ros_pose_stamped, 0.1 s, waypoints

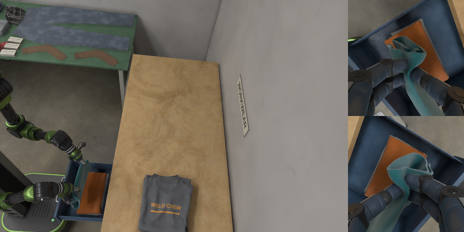R 450 -134 916, 18 0 -98, -81 -57 -15, 2, tips 0 -13 144, 12 6 146, -12 6 145. L 451 77 917, 17 0 -98, 81 -57 14, 1, tips 0 12 145, 12 -6 146, -12 -5 146. Base. Camera 885 -568 2432, 6 57 -82, 99 3 10
right_pose: {position: {x: 0.4499, y: -0.1342, z: 0.9164}, orientation: {x: -0.883, y: 0.461, z: -0.079, w: 0.041}}
right_gripper: {position: 0.0015}
right_thumb: {thumb_x: 0.0000, thumb_y: -0.0126, thumb_z: 0.1442}
right_index: {index_x: 0.0115, index_y: 0.0062, index_z: 0.1458}
right_middle: {middle_x: -0.0115, middle_y: 0.0058, middle_z: 0.1452}
left_pose: {position: {x: 0.4507, y: 0.0769, z: 0.9173}, orientation: {x: 0.884, y: 0.460, z: 0.077, w: 0.040}}
left_gripper: {position: 0.0007}
left_thumb: {thumb_x: 0.0000, thumb_y: 0.0124, thumb_z: 0.1449}
left_index: {index_x: 0.0115, index_y: -0.0057, index_z: 0.1455}
left_middle: {middle_x: -0.0115, middle_y: -0.0051, middle_z: 0.1462}
base: {forward: 0.0000, left: 0.0000, turn_left: 0.000}

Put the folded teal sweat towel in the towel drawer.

right_pose: {position: {x: 0.4303, y: -0.1365, z: 0.8828}, orientation: {x: -0.876, y: 0.471, z: -0.091, w: 0.043}}
right_gripper: {position: 0.0000}
right_thumb: {thumb_x: 0.0000, thumb_y: 0.0128, thumb_z: 0.1302}
right_index: {index_x: 0.0115, index_y: -0.0142, index_z: 0.1351}
right_middle: {middle_x: -0.0115, middle_y: -0.0130, middle_z: 0.1352}
left_pose: {position: {x: 0.4291, y: 0.0743, z: 0.8837}, orientation: {x: 0.886, y: 0.452, z: 0.090, w: 0.051}}
left_gripper: {position: 0.0000}
left_thumb: {thumb_x: 0.0000, thumb_y: -0.0152, thumb_z: 0.1295}
left_index: {index_x: 0.0115, index_y: 0.0133, index_z: 0.1357}
left_middle: {middle_x: -0.0115, middle_y: 0.0163, middle_z: 0.1345}
base: {forward: 0.0000, left: -0.0007, turn_left: 0.000}
